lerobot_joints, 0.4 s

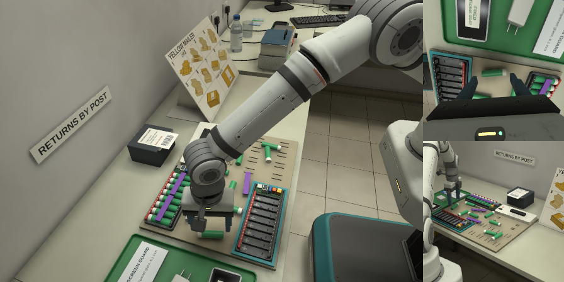R joints -29 53 76 0 51 -69, 628 320 813, 0 0 -100, 99 16 0, 73. Torso joints 456. Base. Camera 515 664 1408, 20 -72 -66, -97 -23 -5
{"j1.pos": -29.5, "j2.pos": 52.6, "j3.pos": 76.4, "j4.pos": -0.4, "j5.pos": 51.0, "j6.pos": -69.4, "grip.pos": 67, "t1.pos": 456.5, "forward.pos": 0.0, "left.pos": 0.0, "turn_left.pos": 0.0}

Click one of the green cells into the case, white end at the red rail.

{"j1.pos": -29.5, "j2.pos": 54.9, "j3.pos": 75.9, "j4.pos": -0.4, "j5.pos": 49.3, "j6.pos": -69.3, "grip.pos": 67, "t1.pos": 456.5, "forward.pos": -0.1, "left.pos": 0.0, "turn_left.pos": 0.0}
